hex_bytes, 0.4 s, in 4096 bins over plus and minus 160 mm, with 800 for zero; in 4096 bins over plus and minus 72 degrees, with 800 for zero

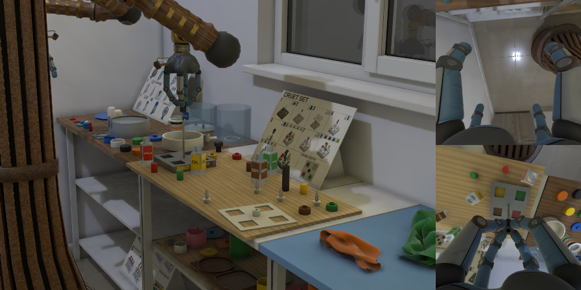R -128 447 2347, 0 100 0, 10 0 100, 19, tips 0 -19 178, 19 0 178, 0 19 178, -19 0 178. L -772 389 2687, 0 100 0, 94 0 -33, 195, tips 0 110 179, 110 0 179, 0 -110 179, -110 0 179. Base. Camera 698, 0 25 97, 100 0 0

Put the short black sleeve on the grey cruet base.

80180185D800800800FB1800800800800800800800800800800800800800800800800800800000800800800800800800800800800800800800800800800
